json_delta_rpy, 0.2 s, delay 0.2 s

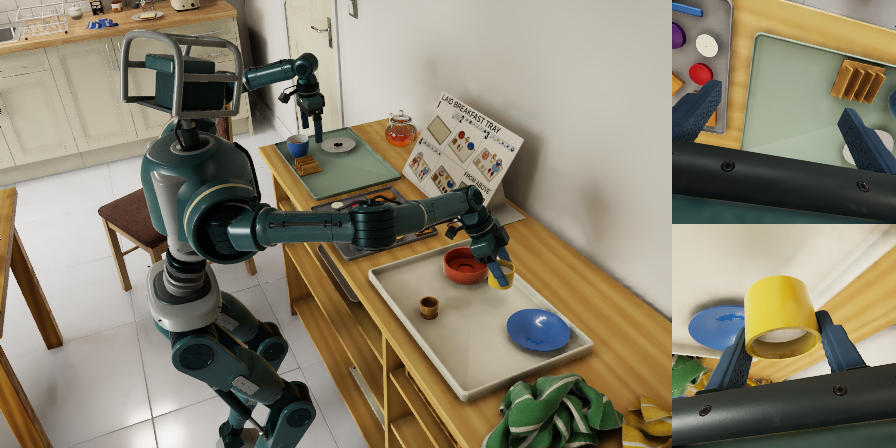R 639 -386 93, 36 -35 -87, 70 72 1, 58. L 419 332 215, 0 0 -100, -1 100 0, 110. Base. Camera -81 -1291 976, 27 79 -55, 93 -36 -6

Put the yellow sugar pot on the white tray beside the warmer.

{"right": {"position": {"x": 2.0, "y": -1.1, "z": -16.6}, "grip": 0.47}}
